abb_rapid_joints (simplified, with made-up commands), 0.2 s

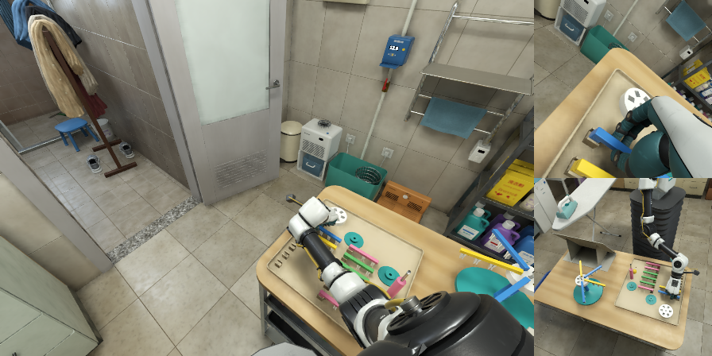R joints 11 21 69 -15 -67 72, 440 -494 43, 0 0 -100, 35 -94 0, 6, tips 15 36 124, 24 57 125, 6 57 125, -10 40 59, -21 40 54. Torso joints 440. Base. Head -30 42. Camera 64 -47 790, 64 -37 -67, -50 -87 0
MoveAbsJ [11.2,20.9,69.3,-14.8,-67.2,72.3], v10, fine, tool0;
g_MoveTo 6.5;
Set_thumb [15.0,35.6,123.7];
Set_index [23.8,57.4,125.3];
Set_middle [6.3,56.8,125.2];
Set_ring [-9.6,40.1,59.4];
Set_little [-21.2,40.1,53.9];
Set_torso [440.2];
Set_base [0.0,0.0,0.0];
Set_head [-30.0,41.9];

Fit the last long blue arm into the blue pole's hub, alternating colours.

g_MoveTo 0.0;
Set_thumb [17.9,58.6,114.4];
Set_index [21.5,45.7,120.9];
Set_middle [5.4,45.2,119.0];
Set_ring [-9.7,41.1,56.9];
Set_little [-21.1,41.0,52.3];
Set_base [0.0,0.1,0.0];
